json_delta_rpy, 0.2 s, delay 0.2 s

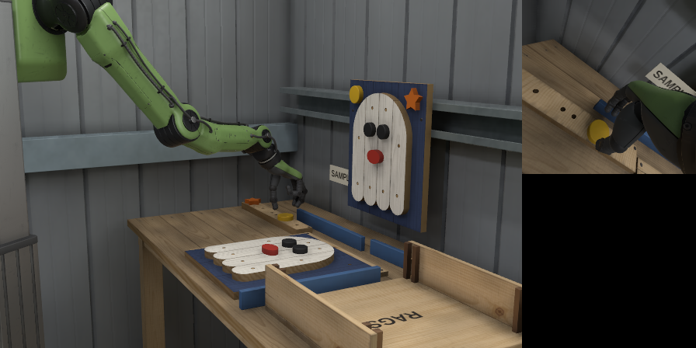R 609 -393 66, 0 0 -100, 83 -56 0, 52, tips 15 13 125, 24 80 126, 6 80 125, -10 40 66. Base. Camera -963 -1140 486, 87 46 -19, 47 -89 0

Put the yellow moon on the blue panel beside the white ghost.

{"arm": {"position": {"x": -0.3, "y": 0.0, "z": -14.4}, "rotation": {"roll": 0.0, "pitch": 0.0, "yaw": 0.8}}}
